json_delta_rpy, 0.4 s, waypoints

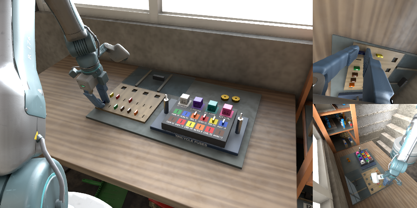R 534 261 31, 19 -1 -98, 98 0 19, 17. Base. Camera -29 -254 559, 71 37 -60, 44 -90 -4

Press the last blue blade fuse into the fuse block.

{"arm": {"position": {"x": 0.2, "y": -0.9, "z": 19.8}, "grip": 0.00}, "base": {"forward": 0.1, "left": -0.1, "turn_left": 0.0}}
